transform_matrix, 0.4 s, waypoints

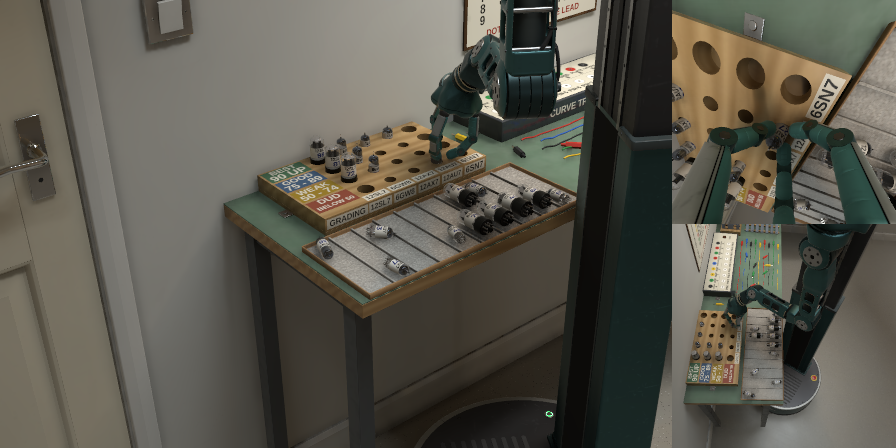R 146 -306 60, 24 -4 -97, -31 94 -11, 20, tips 0 -20 152, 14 8 151, -17 10 152. Base. Camera 450 1356 859, -4 -87 -49, -100 8 -4
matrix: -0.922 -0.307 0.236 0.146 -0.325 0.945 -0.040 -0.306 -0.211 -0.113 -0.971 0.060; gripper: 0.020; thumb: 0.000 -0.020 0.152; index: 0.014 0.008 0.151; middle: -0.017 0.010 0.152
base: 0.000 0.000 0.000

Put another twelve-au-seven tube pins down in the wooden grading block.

matrix: -0.943 -0.309 0.122 0.143 -0.314 0.949 -0.023 -0.303 -0.109 -0.060 -0.992 0.054; gripper: 0.006; thumb: 0.000 -0.017 0.151; index: 0.015 0.009 0.151; middle: -0.013 0.008 0.151
